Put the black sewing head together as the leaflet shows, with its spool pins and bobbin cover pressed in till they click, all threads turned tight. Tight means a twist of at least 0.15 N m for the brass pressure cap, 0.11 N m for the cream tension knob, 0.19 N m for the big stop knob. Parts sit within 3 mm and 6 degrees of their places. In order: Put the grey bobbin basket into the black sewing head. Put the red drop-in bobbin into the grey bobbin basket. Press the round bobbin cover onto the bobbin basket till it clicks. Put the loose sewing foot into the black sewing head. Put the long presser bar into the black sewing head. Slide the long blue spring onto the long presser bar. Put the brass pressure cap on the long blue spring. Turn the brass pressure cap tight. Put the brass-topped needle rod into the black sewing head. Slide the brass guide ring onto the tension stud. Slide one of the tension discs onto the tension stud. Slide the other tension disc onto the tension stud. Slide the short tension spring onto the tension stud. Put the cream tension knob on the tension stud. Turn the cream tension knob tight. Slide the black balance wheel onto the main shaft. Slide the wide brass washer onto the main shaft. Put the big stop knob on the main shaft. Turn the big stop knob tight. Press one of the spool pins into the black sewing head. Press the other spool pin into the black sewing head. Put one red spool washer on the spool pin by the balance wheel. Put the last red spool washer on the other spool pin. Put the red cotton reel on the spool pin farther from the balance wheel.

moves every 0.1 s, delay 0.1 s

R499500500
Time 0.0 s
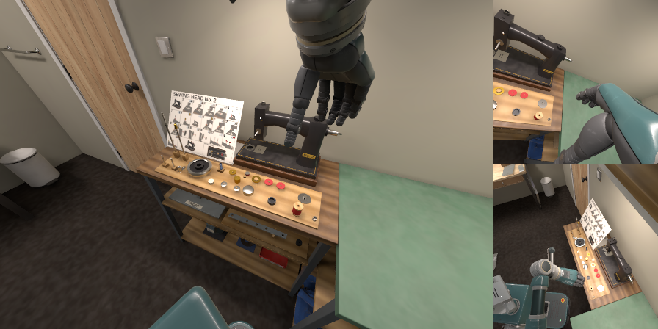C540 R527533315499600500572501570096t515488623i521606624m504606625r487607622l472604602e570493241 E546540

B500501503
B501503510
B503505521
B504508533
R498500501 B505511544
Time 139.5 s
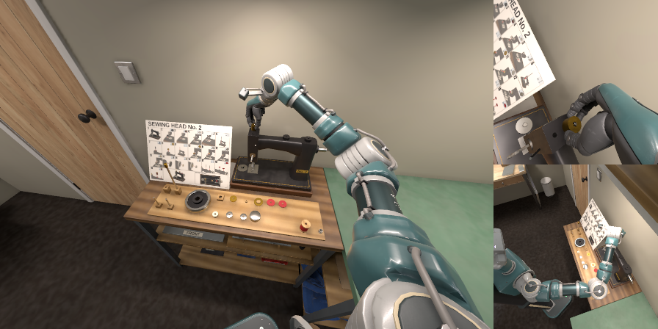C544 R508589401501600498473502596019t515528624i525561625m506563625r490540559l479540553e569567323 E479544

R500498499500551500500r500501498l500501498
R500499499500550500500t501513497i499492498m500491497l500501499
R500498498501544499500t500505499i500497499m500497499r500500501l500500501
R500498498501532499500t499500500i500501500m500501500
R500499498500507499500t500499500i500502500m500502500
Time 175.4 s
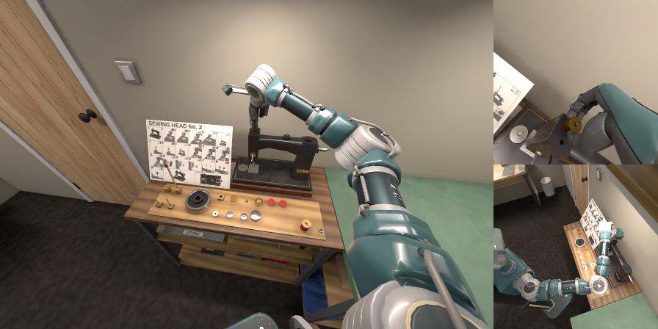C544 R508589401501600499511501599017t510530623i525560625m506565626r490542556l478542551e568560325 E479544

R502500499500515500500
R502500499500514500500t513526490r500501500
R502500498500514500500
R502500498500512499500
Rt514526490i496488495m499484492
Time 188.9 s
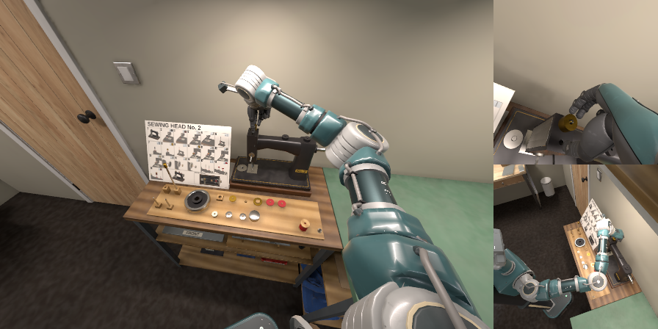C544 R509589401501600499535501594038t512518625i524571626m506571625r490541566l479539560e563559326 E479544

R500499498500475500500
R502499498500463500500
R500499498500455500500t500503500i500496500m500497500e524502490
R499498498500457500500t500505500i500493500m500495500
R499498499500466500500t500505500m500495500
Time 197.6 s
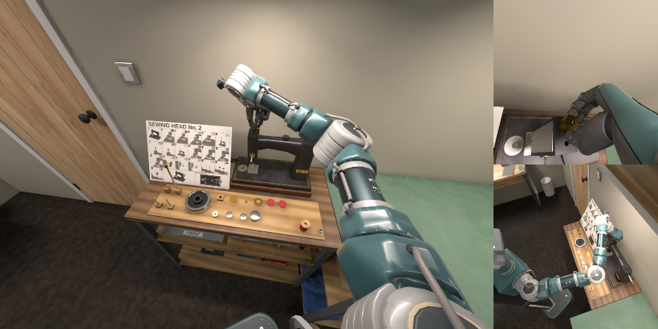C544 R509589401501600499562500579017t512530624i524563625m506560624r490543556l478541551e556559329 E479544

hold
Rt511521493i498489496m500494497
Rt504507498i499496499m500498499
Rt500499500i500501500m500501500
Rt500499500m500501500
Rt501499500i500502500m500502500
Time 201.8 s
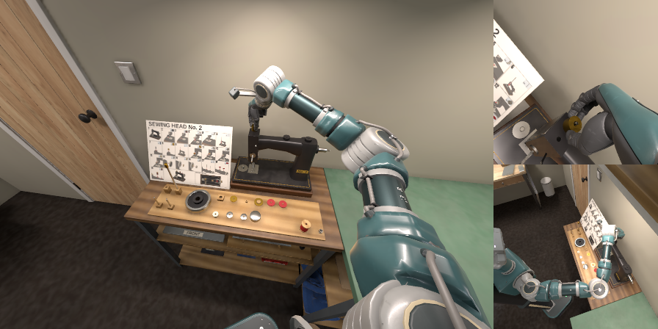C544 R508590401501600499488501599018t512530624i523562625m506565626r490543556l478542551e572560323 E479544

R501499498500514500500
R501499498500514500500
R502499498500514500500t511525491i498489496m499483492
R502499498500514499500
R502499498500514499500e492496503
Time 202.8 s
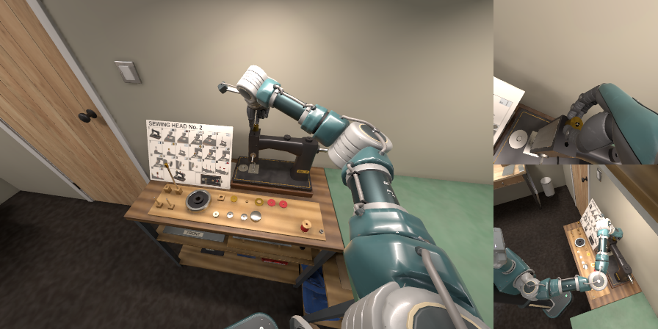C544 R508589401500600499532501595010t523537622i523558623m507566626r490543556l478542551e565559325 E479544

R506499496500503499500t496517494
Rt494511495i499492497m498483493
Rt493512495m496483493
hold
Rt495509496i498494498m498484493r500500501
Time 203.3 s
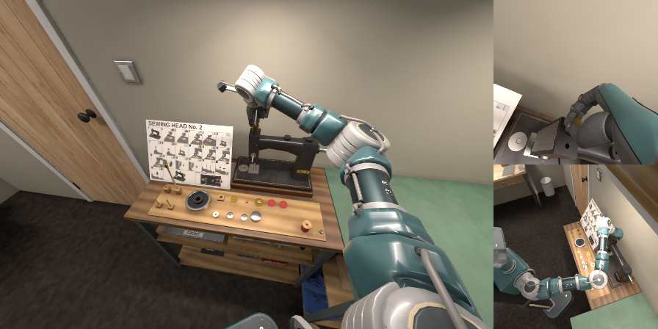C544 R508589401500600500534500594000t525546620i524556623m507565626r490543556l478542551e565558325 E479544

Rt492497501i499502500m499492496r500499502l501498502
Rt490483504i501511502m499502498r500499505l500499505
Rt490478505i501513502m499505499r500498505l500499505
Rt488476505i500512502m499504499l500499504
Rt486473505i500506500r500500502l500500502
R503502495t484470504i500501500m500501500r500500502l500500502
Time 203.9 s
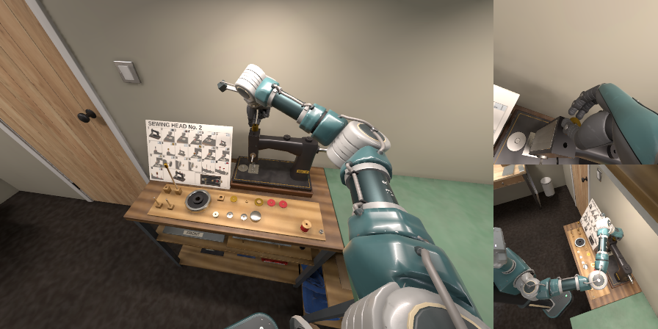C544 R509588401500600500535500594015t528540621i524570626m506570625r490541562l478539557e564558325 E479544

Rt482468504r500500502
Rt480477500r500500502
Rt497503500r500500502l501500501
R496501501499493500500t504512500
R497500500499481500500t506512500r500499501
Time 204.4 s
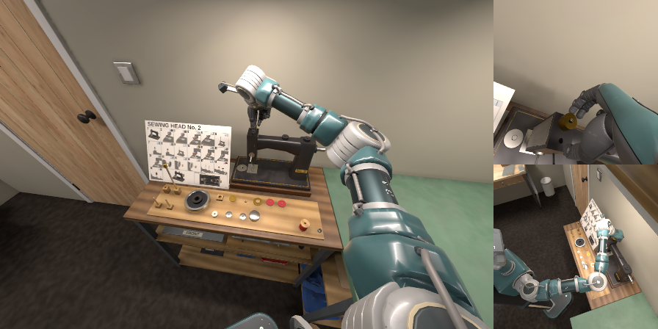C544 R509589401501600499535501594042t510513625i524570626m506571625r490541565l479540559e563559326 E479544

R500499498500468500500t504507500r500499501l500499501
R501499498500457500500
R501499498500455500500t501505500i500494500m500495500e521502491
R499498499501461500500t500505500
R499498499501473501500t500505500i500494500m500495500
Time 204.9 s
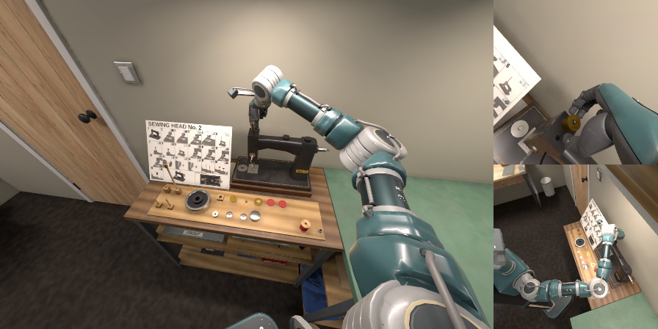C544 R509590401502600498473502596028t515525625i524568626m506568625r490540566l478539560e573560322 E479544

R498499498500487501500t500505500i500499500m500495500
Rt500501500i500498500m500499500
Rt501508497i499494498m500497498r500500499l500501499
Rt501515495i498490497m500494497r500500497l501500497
Rl501501497
Rm500494498r500500497
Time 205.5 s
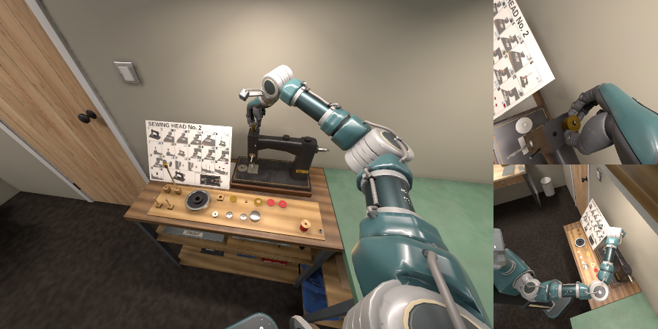C544 R509590401501600498457502590020t515529624i524564626m506564625r490540564l479539558e574561322 E479544

Rm500493498r500500497l501500497
Rt502514496r500500497l500500498
R500499498500507500500t502519494i499489496m500491496r500500497l500500498
R500499498500519500500t503521493i498488496r500500497l500500498
R500499498500525499500m500490496l500501498
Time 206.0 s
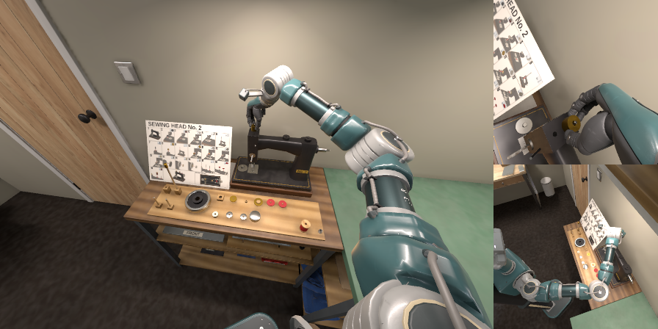C544 R509590401501600498463502593019t514530624i524563625m506564625r490540560l479540554e574561322 E479544

R500499498501521499500t505523493i498487496m500489496r500501498l500501498
R501499499501516500500t506525491i498486496m499487495
R501499499500514500500t507525491m499486494l500501499
R501499499500514500500r499501499l500501499
R501499499500514499500t509525491
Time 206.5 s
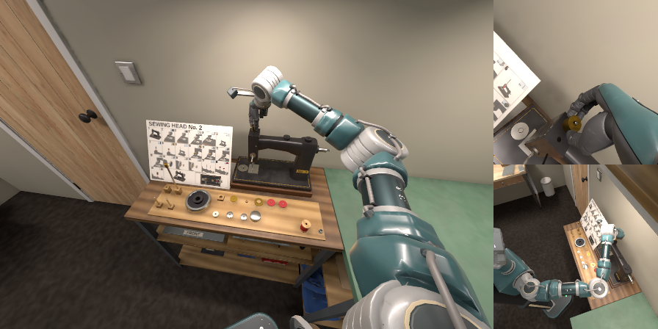C544 R509589401501600499495501600018t511530624i525561625m506565625r491541557l478541552e571560323 E479544

R502499498500514499500
R502499498500514500500t511526491r500501499e493496503
R502499498500514500500
R503499498500514499500t514526490m499484493r500502499
R503499498500515499500
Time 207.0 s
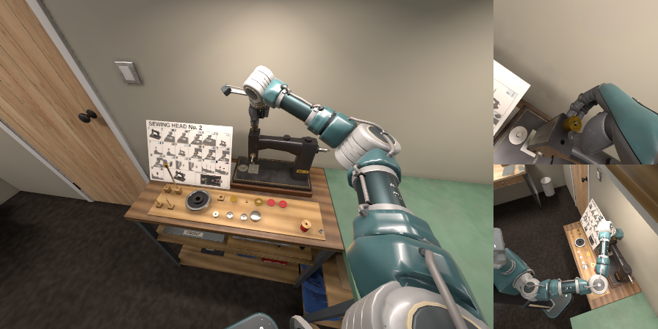C544 R509589401500600499518501598018t509531623i526561625m506566625r490542556l478542551e567559325 E479544

R503500499499515500500
R504500499500512500500t510524491i496488495
hold
R504500498500503499500
hold
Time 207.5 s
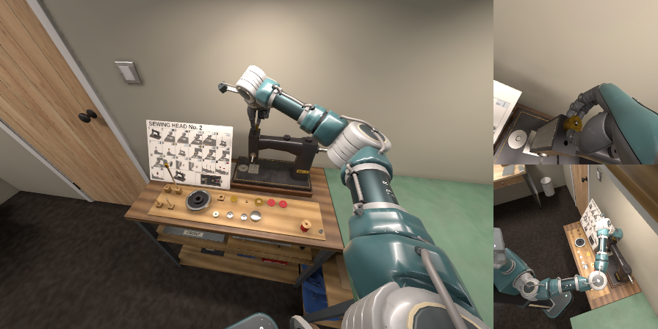C544 R509589401500600499533500594017t512531623i525561625m506566625r490543556l478542551e565559326 E479544

Rt512524491
R503500498500503499500
R503500498500505499500
R503500498499507499500
R503500498499507500500
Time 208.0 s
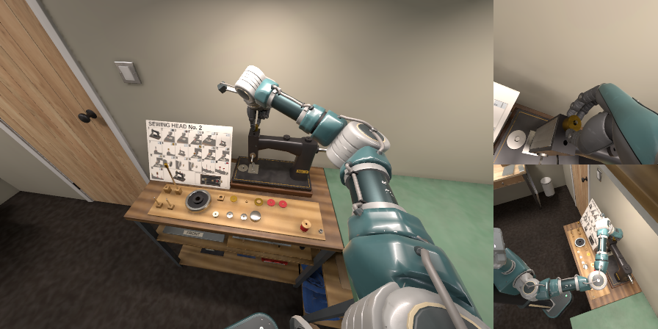C544 R509589401501600499537500593018t514531624i525562625m506566625r490543556l478542551e563559326 E479544

R503499498500506500500
hold
Rt502522492
R504500497t499519492i496487495m499483492
Rt495517493
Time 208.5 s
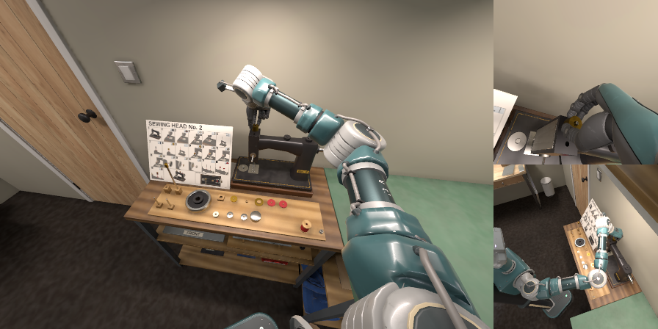C544 R509589401500600500542500591009t526538622i524560625m506565625r490543556l478542551e563558326 E479544

R504499496499501499500t495504499i499495498m500492497
R503499495t498493503i501502501m501501501
R502499495t498492503i501503501m501502501
R500499496t497492502i501503500m501502500
R499500498t497494501i500501499m500502499
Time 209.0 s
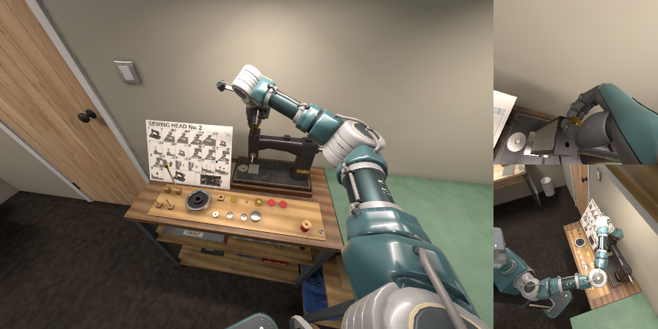C544 R508589401500600499543500590013t529537622i525563626m506567626r490543556l478542551e562558326 E479544

R498501499t497495500i500501499m500503499
Rt493489501i499508500m500507500r500498504l501498502
Rt489487501i499509500m500505500r500499503l501497503
Rt491491501i499507500m500502500r500498507l500498505
Rt495497501i499502500m500499500r500500504
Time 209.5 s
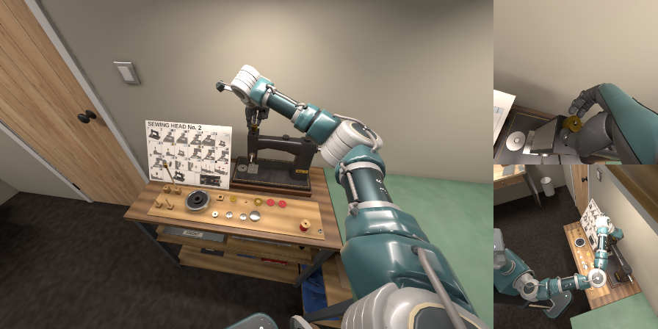C544 R508589401501600499543501590035t519523624i524572625m506573625r490542559l479539554e560558327 E479544

Rr500500504l500500503
R499499498r500500502
R499497498t499500500r500500502l501500502
R499488498
R499478498r500499501l500500502
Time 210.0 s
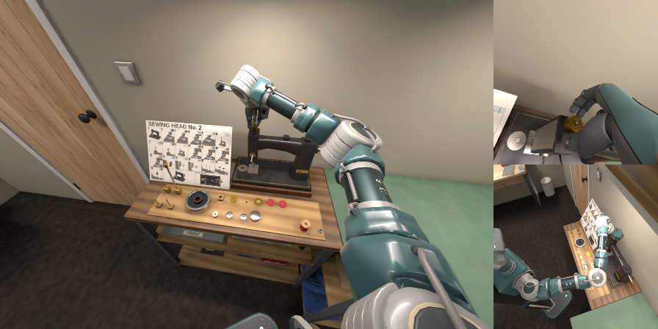C544 R508588401501600499543501590036t515521624i524573625m506572625r490541565l479539558e560558327 E479544

R499473498r500499501l500500501
R499474498r500499501
R500483498
hold
hold
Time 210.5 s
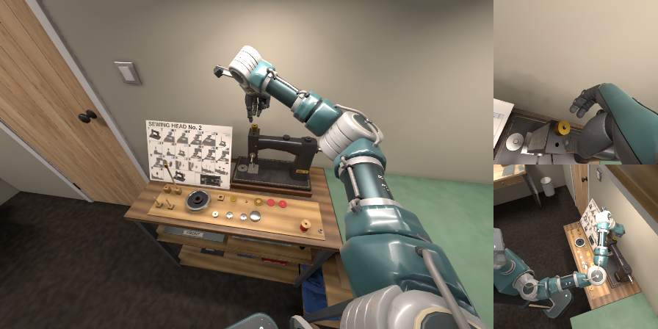C544 R508578401501600499543501590036t515521624i524573625m506572625r490540566l479539559e558554328 E479544

R499499499
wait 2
Rt500497501i500505502m500496498
Rt500487502i498516503m499483487
Rt500475500i496524500m499476471
Rt500473498i494525497m500478457
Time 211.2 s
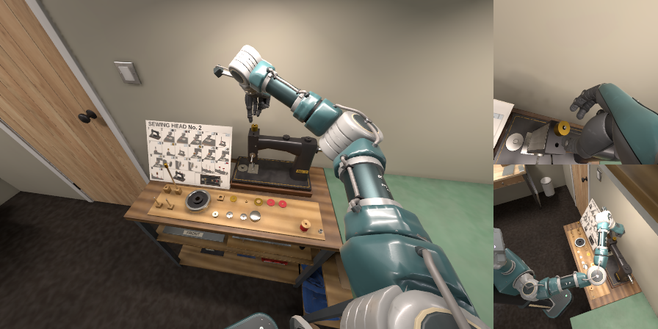C544 R507578401501600499543501590045t515512626i523585628m505559616r490540566l479539559e558554328 E479544

Rt500480497i494517496m501489469
Rm501499484
Rm501500493
Ri499500500
R499500498500499500500t500502501i499497501
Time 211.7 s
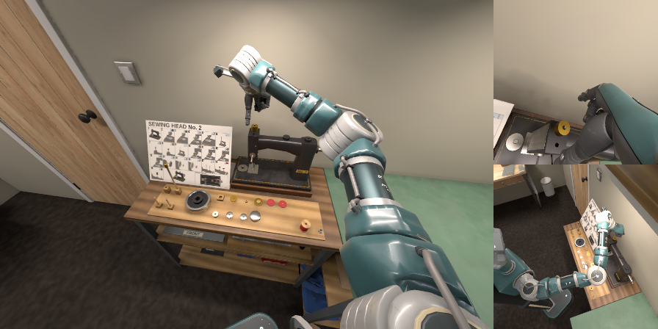C544 R507578401501600499543501590072t515488623i516606624m506544576r490540566l479539559e558554328 E479544

R495502496500496498500t500508501i499492502
R490504493501492496500t500512501i500489501e500499500
R483506490501487494500t500513501i500488501
R479508488501483493500i500489494
R477510487501481492500i500488487
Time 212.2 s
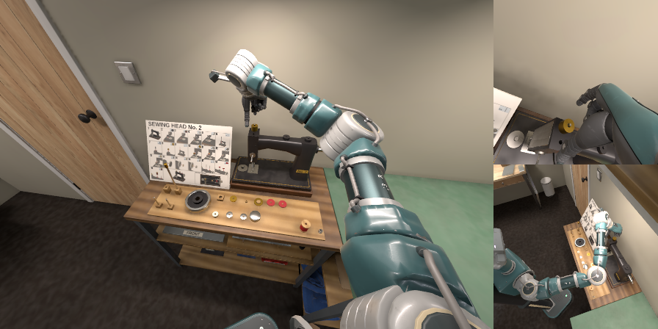C544 R503580399507600500530498595050t515502627i515592625m506544575r490540566l479539559e558554328 E479544

R477511487501481492500t500501497i501489483
R477510486501481492500t500505493i501490488
R476510486501481492500t500510485i501490495
R474510486501481492500t500510484i501490499
R473511486501481492500t501510489i501495500e492501502
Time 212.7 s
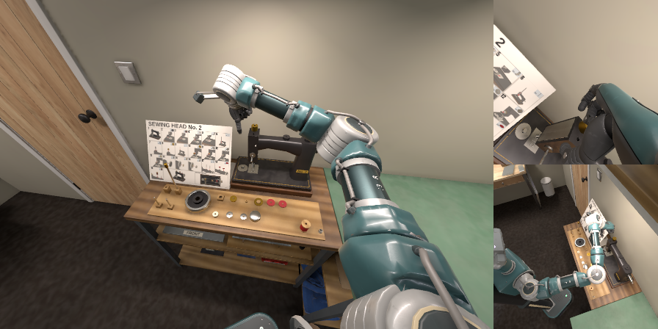C544 R492586393520598506496495600030t515513614i517572608m506544575r490540566l479539559e556556328 E479544

R471510485502482491500t501510495i500497500e490499502
R470510485503482491500t501510498
R468510484503481492500t500499499i501496499m500500499
R467510484503481492500t500497500i500499500m499500500
R464510483503482492500t501502500
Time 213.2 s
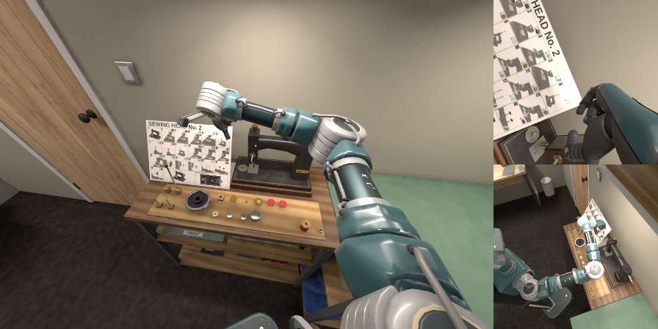C544 R477591387531593518462494593018t516522606i518566607m506544574r490540566l479539559e550557330 E479544

R461510483504482491500t501502500
R458510483505482491500t501505500e475499502
R456510482505482492500t500502499i500497499m501500499
R452509481506482492500t500506498i501493497m501500497r500500497l501501498
R449511480507483492500t499500500i500499500m501500500r500500501l501500500
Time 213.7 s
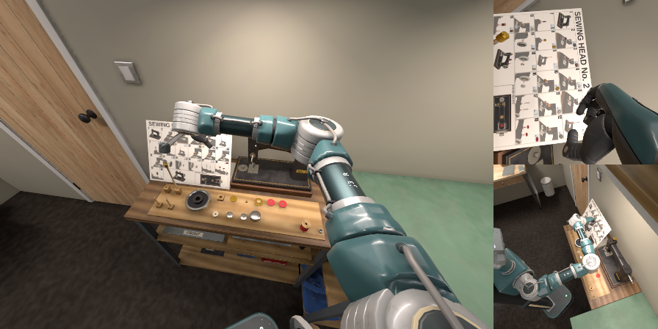C544 R457596379536586536434496575013t517526606i517565607m506543574r490540566l479539559e536557331 E479544

R445510481508484493500t500500501i499503501m500500501r500500501l500500501
R445510481508485493500e457503494
R446512482509485494500e457503492
R451516483508487495500i500501500e463504491
R464522487506490497500
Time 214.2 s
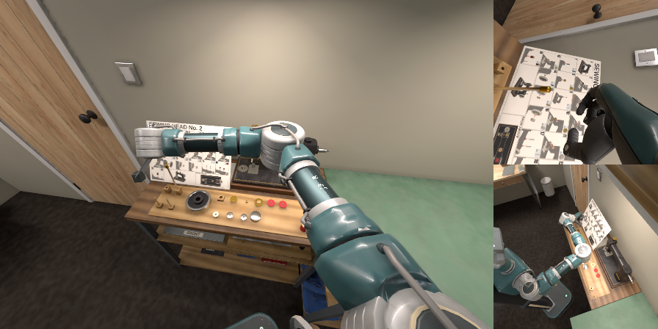C544 R430603371534575557416497554013t517527606i517567608m506543574r490540566l479539560e515560328 E479544

R478522492504494498500
R491514496
hold
R500500499
hold
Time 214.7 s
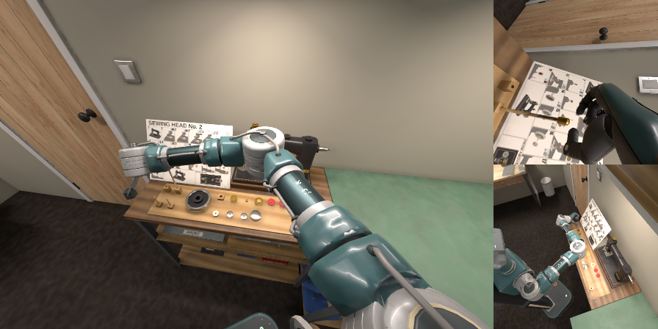C544 R421608369531571563412497547013t517527606i517567608m506543574r490540566l479539560e510562326 E479544

R500501499
R499505500t500503499i500498499m500500499r500500499l500500499
R499509501t500501500i500498500m500500501r499500500l501500500
R500510500500499499500t500502499m499500500r500500499l500500499
R500508499t500501500m500500501r500500501l500500501
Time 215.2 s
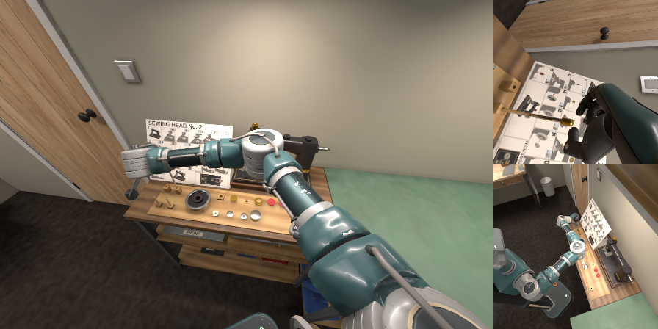C544 R421611369531572563412497547011t517529606i517566607m506543574r490540566l479539559e510563326 E479544

R500506499t500503500i500495500
R500504499t500503500
Rt500503500i500495500l501500500
Rt500503500i500495500
Ri500495500
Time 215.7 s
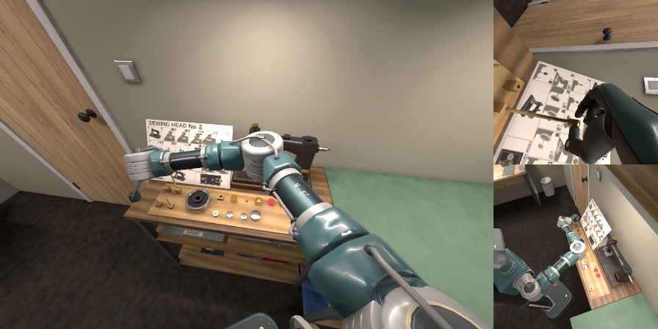C544 R421613369531571563412498547004t517533606i518560608m507543574r490540566l479539560e510564326 E479544

Rt500502500i500495500
Rt500503500i500495500
Rt500499500i500499499
Rt501502498i501497497m500500498r500500498l500500498
Rt501503498m500500497r500500497l500500497
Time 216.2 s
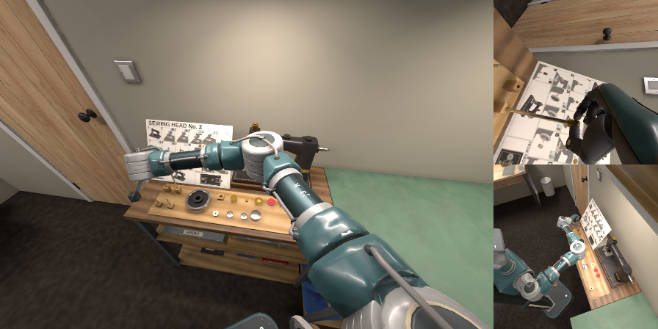C544 R421613369531571563412498547001t517533606i519556608m507543574r490540566l479539560e510564326 E479544

R499500498t501504498i501496498m500500497r500500497
Rm500500497r500500497l501500497
Rm500500497r500500497
R500499499m500500497r500500497l501501498
R500496499m500500497r500500497l500500498
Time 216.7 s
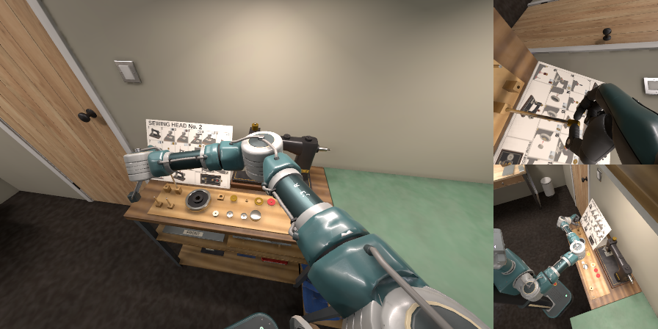C544 R421613369531571563412498547001t518534606i519556608m507543569r490540561l479539555e510564326 E479544

R500493499
R500488499m500500497r500501498l500501498
R500484498
R502478498
R504473499500498500500m500501499r499501499l500501499
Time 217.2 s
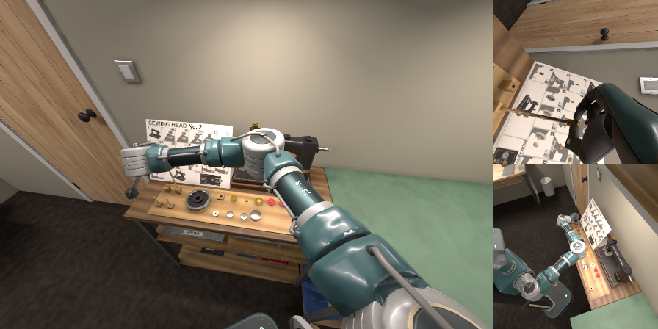C544 R421607369531572563412498546001t518534606i519556608m507543565r490541558l479541553e511561326 E479544

R509468501500495500500e515481505
R514465502500493500500e523478508
R520462504500492500500
R526463505500490500500
R532460508500488500500
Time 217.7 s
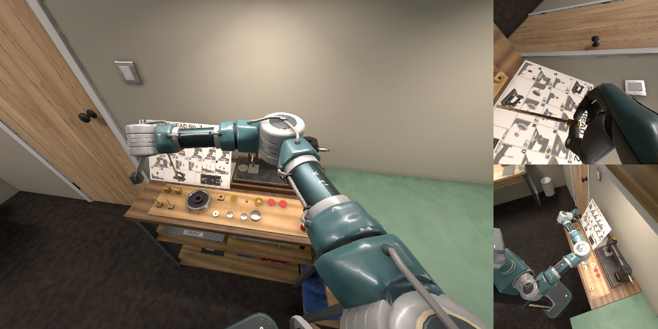C544 R429590372523572566406497535001t518534606i519556608m507544564r490541558l478541552e524552330 E479544

R538462509500487500500
R543463511500486500500
R546465512500486499500e558485496
R548466512500486499500
R549467511499486500500
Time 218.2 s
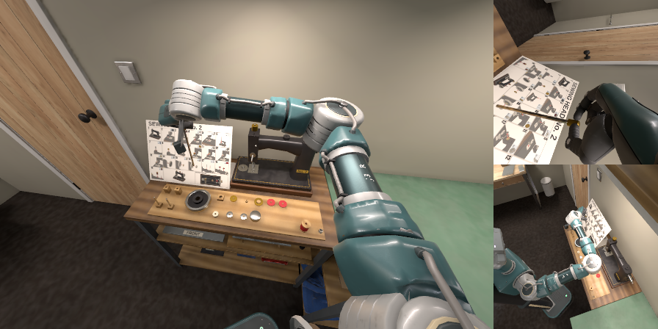C544 R450572378507571570401498511001t518534606i519556608m507544564r490541558l478541552e552545329 E479544

R549467510499486500500
R549466510500486499500
R549466509500485499500
R549467509500485499500
R549468510500485500500
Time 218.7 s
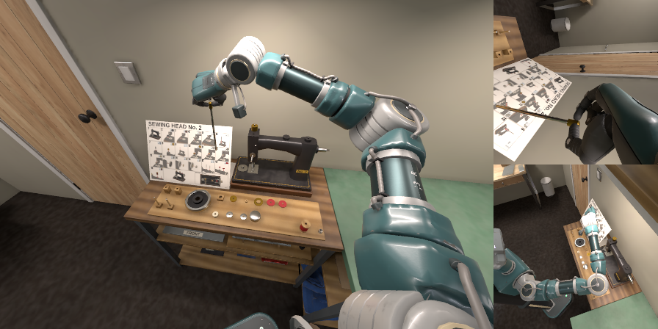C544 R475555384489572568401498486001t518534606i519556608m507544564r490541558l478541552e573544322 E479544

R548470512500485499500e519499490
R546475513500486499500e513499493
R542481513500488499500e509500495
R536488513500490499500
R530493512500491500500
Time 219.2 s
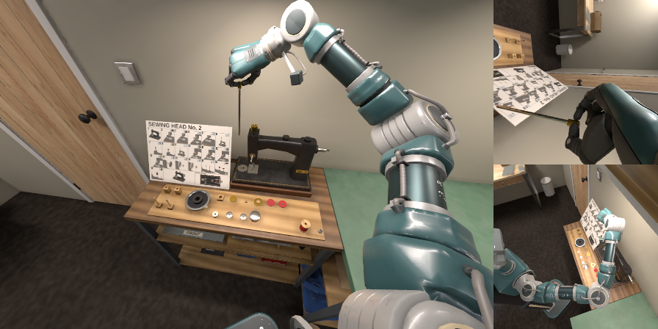C544 R497545391474572564407499463001t518534606i519556608m507544564r490541558l478541552e580544318 E479544

R523497510500493500500
R518500509500496499500
R511502506500498499500
R505505502500499499500
R502505499
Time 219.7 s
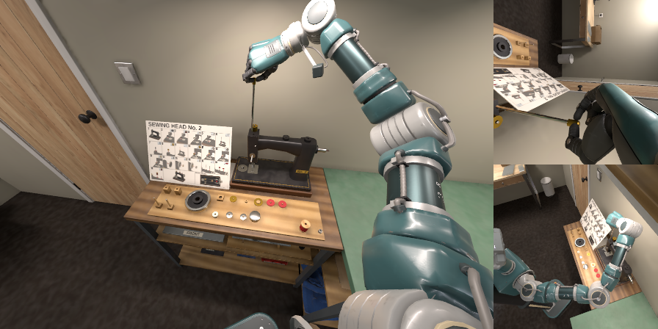C544 R506545395469573561410498456001t518534606i519556608m507544564r490541558l478541552e580545318 E479544

hold
hold
hold
R499500499
R500501500
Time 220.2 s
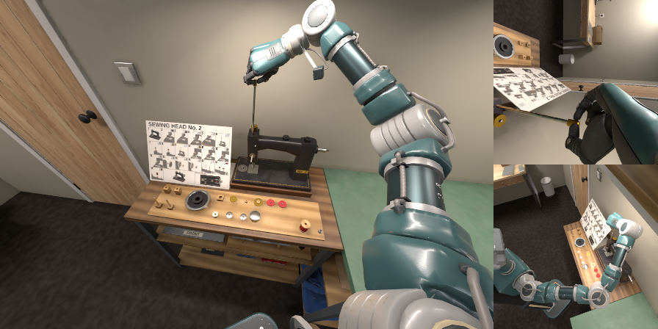C544 R506546395469573561410499456001t518534606i519556608m507544564r490541558l478541552e580545318 E479544

R500502500
R500502500
R500501499
R500501499
R500501499
